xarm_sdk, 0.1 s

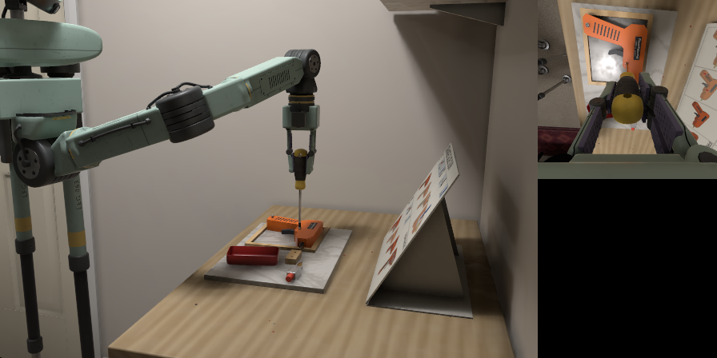R 615 432 208, 0 0 -100, 93 37 0, 31. Camera 1294 -687 449, -56 80 -21, 82 57 0
arm.set_servo_cartesian([615.1, 432.1, 208.0, 180.0, -0.2, 111.7])
arm.set_gripper_position(216)

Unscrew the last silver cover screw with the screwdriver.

arm.set_servo_cartesian([615.1, 433.3, 206.0, 180.0, -0.2, 143.0])
arm.set_gripper_position(5)
